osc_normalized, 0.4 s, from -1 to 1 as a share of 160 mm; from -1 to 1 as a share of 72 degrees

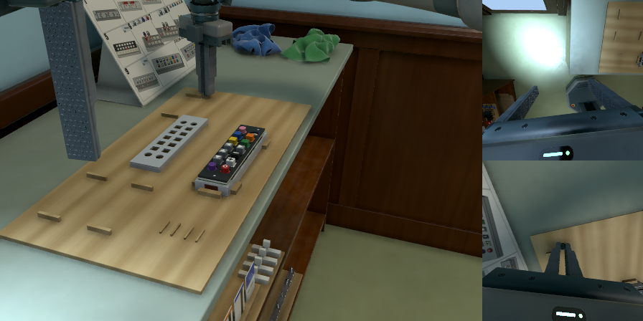R 646 -569 30, 0 0 -100, -87 50 0, 12. L 540 259 283, 0 0 -100, 0 -100 0, 128. Base. Camera 358 489 459, 16 -85 -50, -98 -19 1

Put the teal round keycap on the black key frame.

[-0.178, 0.255, 0.223, 0.000, -0.001, -0.173, 0.89, 0.000, 0.000, 0.000, 0.000, 0.000, 0.000, -1.00, 0.000, 0.000, 0.000]
